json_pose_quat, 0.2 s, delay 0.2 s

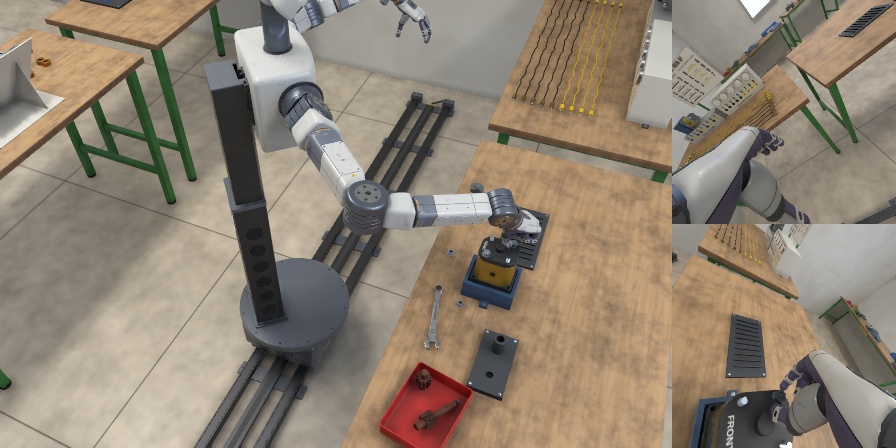R 513 -592 181, -1 -1 -100, 97 24 -1, 10, tips 15 29 124, 15 66 125, 7 42 71, -10 40 65, -22 40 58. L 645 425 217, 0 0 -100, -76 65 0, 96, tips 15 10 123, 21 -103 125, 4 -104 126, -13 -104 122, -29 -103 103. Base. Camera -217 -1457 1372, 19 66 -73, 95 -30 -3
{"right": {"position": [0.513, -0.592, 0.181], "rotation": [0.000, -0.618, -0.786, 0.006], "gripper": 0.010, "thumb": [0.015, 0.029, 0.124], "index": [0.015, 0.066, 0.125], "middle": [0.007, 0.042, 0.071], "ring": [-0.010, 0.040, 0.065], "little": [-0.022, 0.040, 0.058]}, "left": {"position": [0.645, 0.425, 0.217], "rotation": [0.002, -0.417, 0.909, -0.001], "gripper": 0.096, "thumb": [0.015, 0.010, 0.123], "index": [0.021, -0.103, 0.125], "middle": [0.004, -0.104, 0.126], "ring": [-0.013, -0.104, 0.122], "little": [-0.029, -0.103, 0.103]}, "base": [0.000, 0.000, 0.000]}

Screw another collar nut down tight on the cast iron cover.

{"right": {"position": [0.515, -0.593, 0.181], "rotation": [0.002, -0.270, -0.963, 0.002], "gripper": 0.007, "thumb": [0.015, 0.032, 0.124], "index": [0.015, 0.064, 0.125], "middle": [0.007, 0.043, 0.075], "little": [-0.021, 0.039, 0.060]}, "left": {"middle": [0.004, -0.105, 0.126], "little": [-0.028, -0.103, 0.103]}}
